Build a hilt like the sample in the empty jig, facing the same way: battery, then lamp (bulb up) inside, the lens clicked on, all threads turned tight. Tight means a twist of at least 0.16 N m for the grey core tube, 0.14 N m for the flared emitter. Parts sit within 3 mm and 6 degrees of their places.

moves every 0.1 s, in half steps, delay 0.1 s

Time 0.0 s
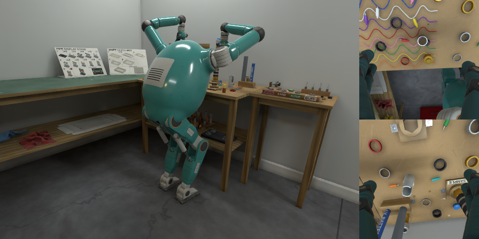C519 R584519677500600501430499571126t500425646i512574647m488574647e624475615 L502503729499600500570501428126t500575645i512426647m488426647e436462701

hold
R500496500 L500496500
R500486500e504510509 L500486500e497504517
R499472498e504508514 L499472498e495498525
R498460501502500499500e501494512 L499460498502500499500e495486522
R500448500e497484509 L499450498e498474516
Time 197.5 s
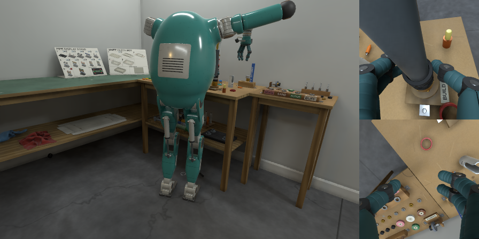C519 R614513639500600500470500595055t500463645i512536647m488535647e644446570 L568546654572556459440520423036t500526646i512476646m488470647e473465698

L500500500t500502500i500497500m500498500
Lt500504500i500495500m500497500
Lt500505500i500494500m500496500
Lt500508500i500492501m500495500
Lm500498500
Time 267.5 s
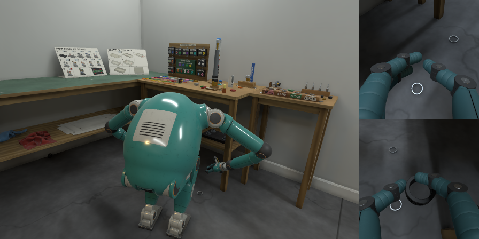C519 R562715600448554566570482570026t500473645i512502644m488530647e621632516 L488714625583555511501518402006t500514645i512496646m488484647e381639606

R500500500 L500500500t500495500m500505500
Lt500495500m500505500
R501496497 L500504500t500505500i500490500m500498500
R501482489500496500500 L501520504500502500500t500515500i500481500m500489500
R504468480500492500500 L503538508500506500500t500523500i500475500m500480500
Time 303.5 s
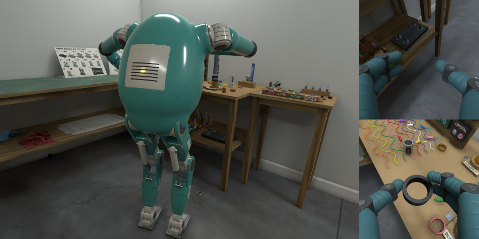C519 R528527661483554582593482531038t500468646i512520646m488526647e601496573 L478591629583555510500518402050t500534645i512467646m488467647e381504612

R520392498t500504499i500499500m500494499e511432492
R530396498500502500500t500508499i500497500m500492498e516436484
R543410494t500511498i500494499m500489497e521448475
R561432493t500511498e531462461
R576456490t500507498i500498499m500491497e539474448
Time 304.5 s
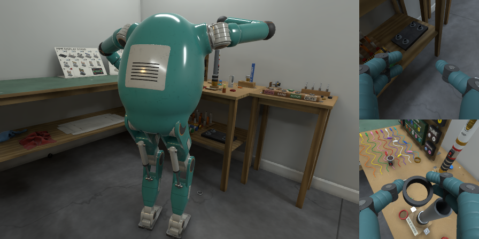C519 R559490657484554583594482530036t500469646i512519646m488525647e616473553 L478591629583555510500518402050t500534645i512467646m488467647e381505612

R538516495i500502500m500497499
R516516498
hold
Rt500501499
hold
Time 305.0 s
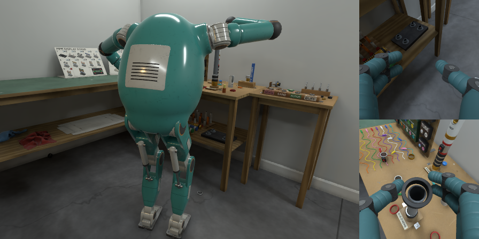C519 R569491655483554582594482531037t500469646i512521646m488525647e619474546 L478591629583555510500518402050t500534645i512467646m488467647e381505612

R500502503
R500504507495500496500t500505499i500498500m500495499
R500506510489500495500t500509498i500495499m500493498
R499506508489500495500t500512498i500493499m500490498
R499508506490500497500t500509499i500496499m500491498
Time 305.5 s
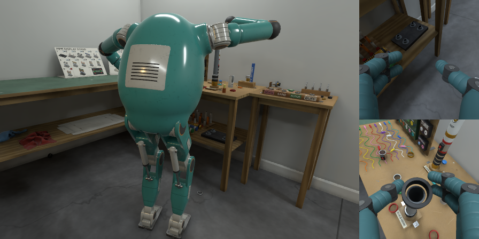C519 R569492656485558580593482531035t500470645i512520646m488524647e618473548 L478591629583555510500518402050t500534645i512467646m488467647e381505612

R500504503t500505499i500499500m500492498
Rt500502500i500502501m500493498
Rt500501500i500503501
Rt500501500i500504501m500494499
R500502500m500496499
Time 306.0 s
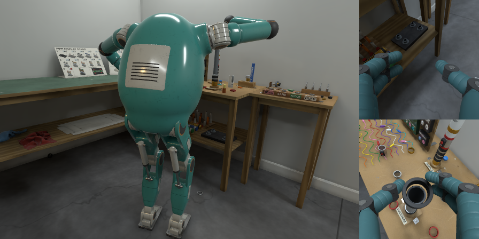C519 R569493657485561578593482532034t500470646i512517646m488525647e617473550 L478591629583555510500518402050t500534645i512467646m488467647e381505612

R500502500499500498500t500501499i500503500
R500504500498500497500
R500506500m500497499
R500510500
R500510500t500506499i500498500m500495499
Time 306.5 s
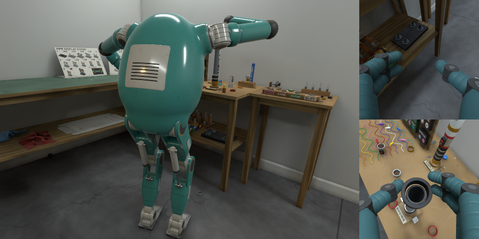C519 R569494657486562577593481532037t500469645i512521646m488524647e617473551 L478591629583555510500518402050t500534645i512467646m488467647e381505612

R500510500t500509498i500495499m500493498
R500510500m500492498
R500510500t500506499i500498499m500493498
R500510500t500503500i500501501m500494499
R500510500t500502500i500502501
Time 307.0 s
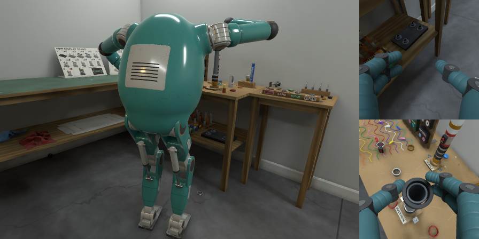C519 R569497657486562577593481532033t500471645i512517645m488525647e617474551 L478591629583555510500518402050t500534645i512467646m488467647e381505612

R500510500t500502500i500503501m500495499
R499508498t500502500
R499506498t500501500i500502500m500496499
R500502500i500502500
Rm500497499
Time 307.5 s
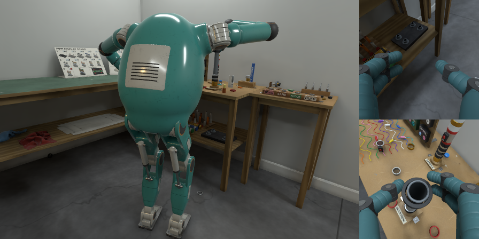C519 R569499657486562577593481532036t500469646i512520646m488524647e617475551 L478591629583555510500518402050t500534645i512467646m488467647e381505612

hold
R500500500t500501500
R500508500
R500518500
R500524500503500500500
R500528500506500501500
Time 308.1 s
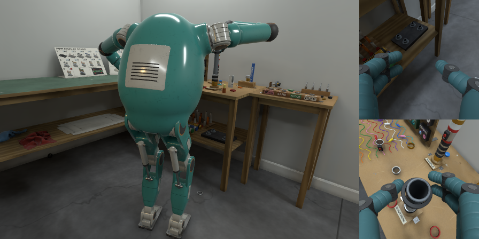C519 R569501657486562577593481532037t500469646i512521646m488524647e617476550 L478591629583555510500518402050t500534645i512467646m488467647e381505612

R500532497508500501500e508514487
R500534497512500503500e508516484
R500538497515500504500
R500542497512500503500
R500550497508500501500
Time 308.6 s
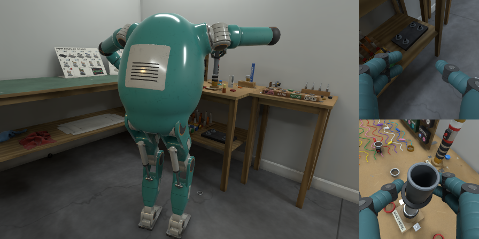C519 R569510657485554583593480530037t500469646i512521646m488524647e619481547 L478591629583555510500518402050t500534645i512467646m488467647e381505612

R499554498
R500560500
R500560500
R500560500
R500560500e497530502
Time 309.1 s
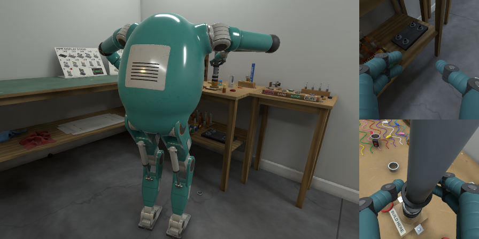C519 R569525657485552584593479530037t500469646i512521646m488524647e620491546 L478591629583555510500518402050t500534645i512467646m488467647e381505612

R500554500
R500544500
R499532498
R499524498
R500512500
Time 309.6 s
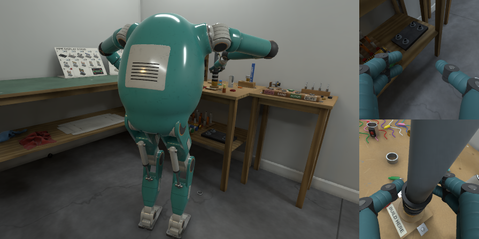C519 R569537657485551584593479530037t500469646i512521646m488524647e619498546 L478591629583555510500518402050t500534645i512467646m488467647e381505612

hold
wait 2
Rm500499500
Rt500499500m500499500
Rt500498500i500502500m500501500
Rt500497500i500503500m500503500
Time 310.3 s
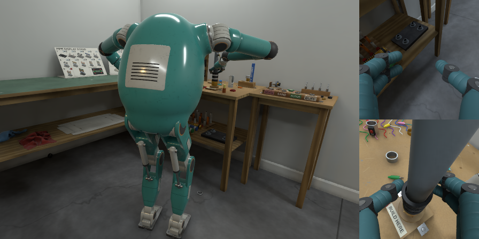C519 R569538657485552584593479530038t500468646i512521646m488525647e619499546 L478591629583555510500518402050t500534645i512467646m488467647e381505612

Rt500496500i500505500m500504500
Rt500493500i500512500m500509500
Rt500497500
Rt500499500
Rt500502500
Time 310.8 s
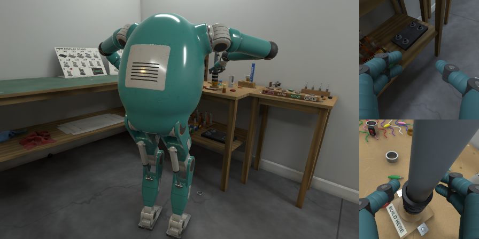C519 R569538657485552584593479530054t500462646i512533646m488533647e619499546 L478591629583555510500518402050t500534645i512467646m488467647e381505612

hold
R502498489
R506492471
R510486456
R512482447
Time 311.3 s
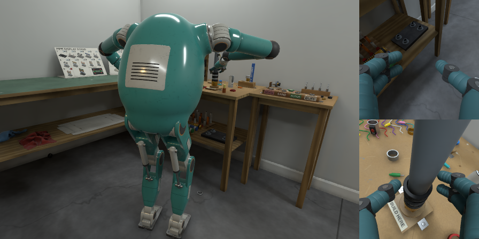C519 R570537653485552584593479530054t500464646i512534646m488535647e620498544 L478591629583555510500518402050t500534645i512467646m488467647e381505612

R512484445
R512484447e517468451
R514482458
R519480474
R537482483496500501500
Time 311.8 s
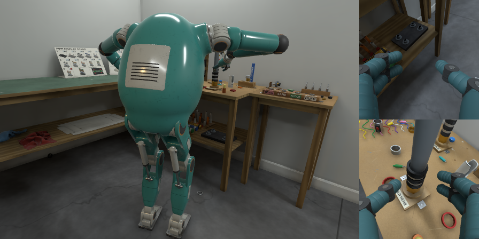C519 R573532640485551584593479529054t500464646i512534646m488535647e624491531 L478591629583555510500518402050t500534645i512467646m488467647e381504612

R569482483492498499500
R593484478487498495500
R603490475481498491500
R605494474476496490500
R606496476470496489500
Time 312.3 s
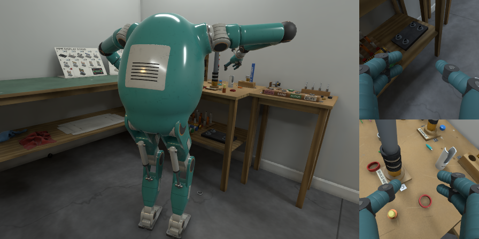C519 R594529634487561578592478533054t500464646i512535646m488535647e625478521 L478591629583555510500518402050t500534645i512467646m488467647e381505612

R601498472469496491500
R598500465469496491500
R592500454470496492500
R580500440468498493500
R560502422468498493500
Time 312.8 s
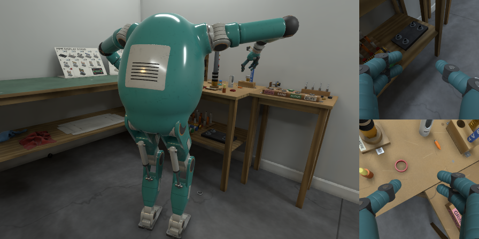C519 R621529624490581557589482541054t500464646i512535646m488535647e625472517 L478591629583555510500518402050t500534645i512467646m488467647e381505612

R534502407468500493500
R505502400468500493500
R481500401468500493500
R461500405468502493500
R451502407467502494500
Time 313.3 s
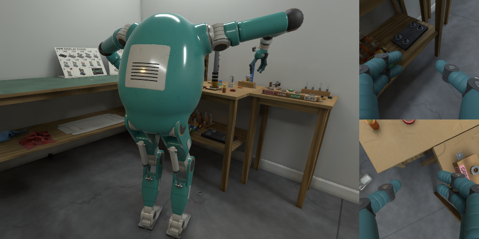C519 R624530598496595532588489546054t500464646i512535646m488535647e623466507 L478591629583555510500518402050t500534645i512467646m488467647e381505612

R446504411468502496500
R444506412468502496500
R444508412472502498500
R447512412477502499500
R455518427486502500500
